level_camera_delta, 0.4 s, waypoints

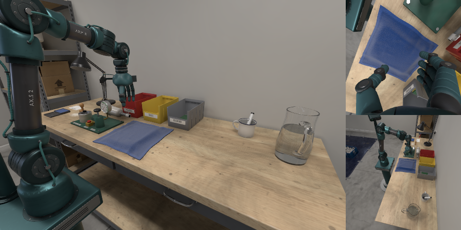R -256 230 835, 0 100 1, -7 -1 100, 69, tips 0 -45 144, 35 43 146, 12 43 147, -12 43 146, -35 43 146. Camera 423, -1 35 94, 100 2 0

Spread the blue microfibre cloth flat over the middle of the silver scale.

R502490476499500500501t500500500i500500500m500500500r500500500l500500500
